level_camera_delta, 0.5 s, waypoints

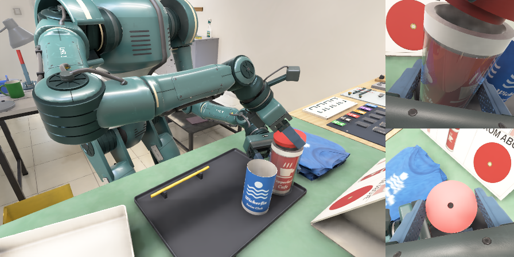R 235 263 465, 71 70 6, 8 0 -100, 72. L 237 373 461, 28 27 -92, -96 0 -29, 72. Base. Camera 435, 0 47 88, 100 0 0

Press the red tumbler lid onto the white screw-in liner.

R498509500500500503490 L500500500500500500496 B500500500
